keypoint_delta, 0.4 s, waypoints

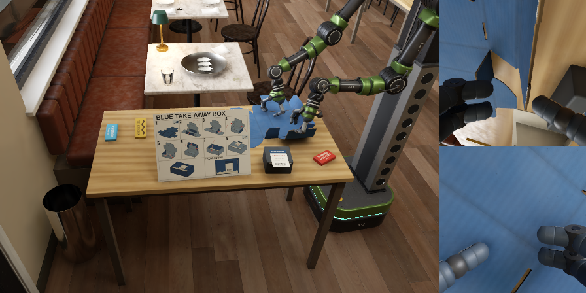R 313 1164 1661, -28 95 -13, -77 -14 62, 43, tips 0 -30 129, 12 30 130, -12 30 131. L 386 1047 1389, -41 90 17, 8 23 -97, 34, tips 0 26 128, 12 -26 130, -12 -25 130. Base. Camera 1173, 2 65 76, 100 -3 0

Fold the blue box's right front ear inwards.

R510515500510505496483495516t500483506i500500500m500500500 L500483494502502492500499507t500504501i500496500m500496500 B500500500
